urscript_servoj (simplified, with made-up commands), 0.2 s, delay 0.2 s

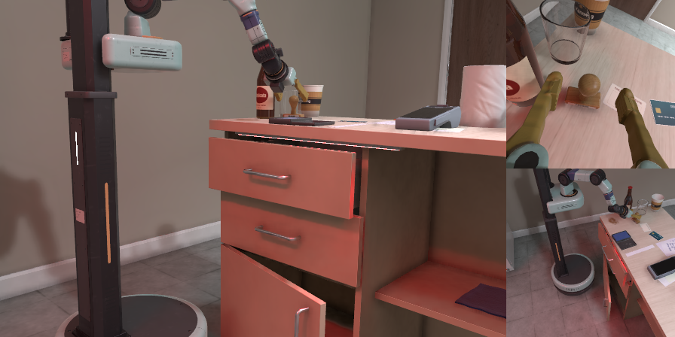R joints 46 71 86 102 50 28, 469 -186 856, 82 22 -53, 26 -97 0, 72. Torso joints 741. Camera -666 -1103 859, 72 68 -16, 69 -72 1
servoj([0.8065, 1.2318, 1.4928, 1.7845, 0.8662, 0.4836])
rq_move(71)
set_torso([0.741])

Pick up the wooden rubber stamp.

servoj([0.7325, 1.3567, 1.3069, 1.8023, 0.8221, 0.5552])
rq_move(173)
